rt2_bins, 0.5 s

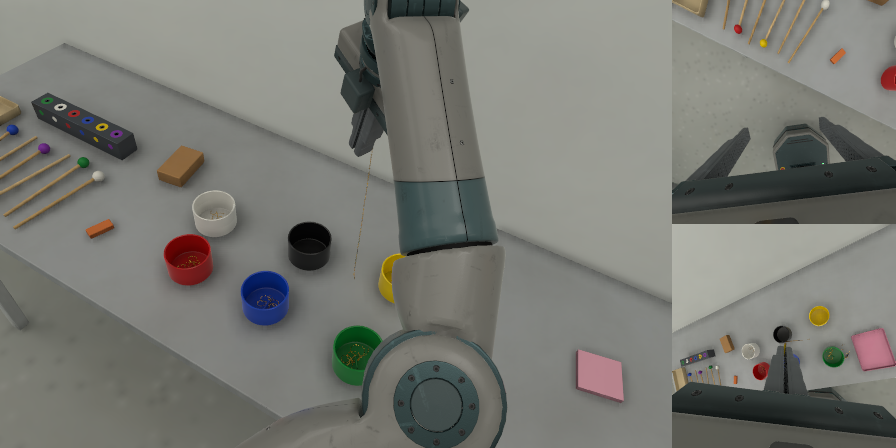R 603 -605 1186, 37 4 -93, -81 -48 -34, 3. L 644 79 1038, 0 0 -100, 0 -100 0, 128. Camera 54 -502 1630, 67 -10 -74, -7 -100 7

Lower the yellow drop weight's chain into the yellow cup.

0 138 77 128 129 128 119 255 128 128 128 128 128 128 0
